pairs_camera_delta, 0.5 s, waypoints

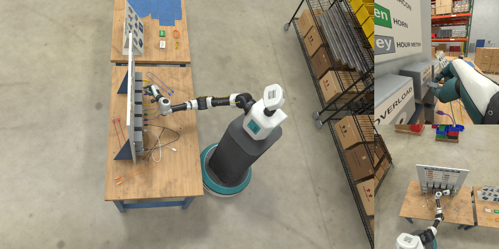R -311 -261 1992, -78 -8 62, 6 -100 -6, 1, tips 12 35 123, 16 58 126, 6 45 63, -10 42 56, -22 42 51. Base. Camera 1968, 12 -45 -88

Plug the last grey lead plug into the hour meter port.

position x=+1 y=+0 z=+0 rotation rx=+0.0 ry=+0.1 rz=-0.2 grip=+11 thumb thumb_x=+1 thumb_y=-9 thumb_z=+0 index index_x=-1 index_y=+9 index_z=+0 middle middle_x=+0 middle_y=+0 middle_z=+1 ring ring_x=+0 ring_y=-1 ring_z=+1 little little_x=+1 little_y=-1 little_z=+1 | base forward=+0 left=+0 turn_left=+0.0
